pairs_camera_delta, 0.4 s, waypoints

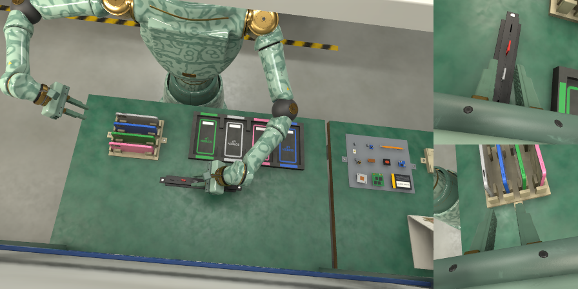R -468 -114 1054, 65 31 69, -8 93 -35, 28. L -77 131 1100, -75 18 63, 8 -93 35, 24. Base. Camera 1131, 8 -34 -94

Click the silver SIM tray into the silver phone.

R: position x=+0 y=+0 z=+0 | L: position x=-1 y=+2 z=+7 | base forward=+0 left=+0 turn_left=+0.0
